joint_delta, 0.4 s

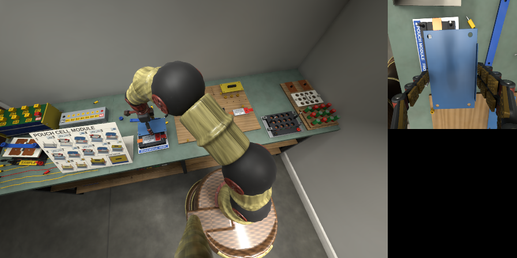R joints -42 23 32 83 -1 42 126, 483 405 145, 1 -1 -100, 99 12 1, 93. Torso joints 272. Camera 40 192 942, 45 -5 -89, -9 -100 0

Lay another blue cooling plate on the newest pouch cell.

R462506514509508473532491
